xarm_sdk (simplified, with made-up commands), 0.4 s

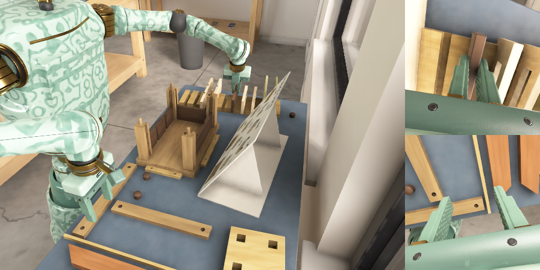R 421 -362 155, 0 -1 -100, -1 -100 1, 56. L 566 443 64, -2 21 -98, 100 9 0, 11. Base. Camera 774 -705 682, -24 76 -60, 95 30 0
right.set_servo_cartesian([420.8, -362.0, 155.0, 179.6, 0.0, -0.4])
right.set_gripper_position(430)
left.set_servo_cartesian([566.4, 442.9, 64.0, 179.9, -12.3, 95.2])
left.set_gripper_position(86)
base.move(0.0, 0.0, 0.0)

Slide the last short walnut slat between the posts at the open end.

right.set_servo_cartesian([420.7, -362.0, 155.1, 179.6, 0.0, -0.4])
left.set_servo_cartesian([566.2, 439.9, 99.6, 180.0, -12.3, 93.6])
left.set_gripper_position(1)
